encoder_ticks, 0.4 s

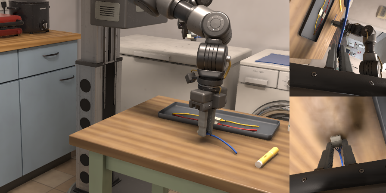R joints 88 33 -127 37 -64 28 -65, 627 -514 29, 0 0 -100, 24 97 0, 21. L joints 106 -4 -122 129 -7 -66 -142, 410 -154 232, 53 -76 -38, 22 -31 93, 6. Torso joints 778. Camera 1032 -1566 442, -48 83 -28, 86 51 4
3050,2420,603,2469,1325,2370,1312,21,3256,2004,662,3514,1970,1300,430,6,778

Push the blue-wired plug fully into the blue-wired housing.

3160,2516,712,2691,1198,2261,1488,0,3257,2003,663,3514,1967,1299,434,0,778
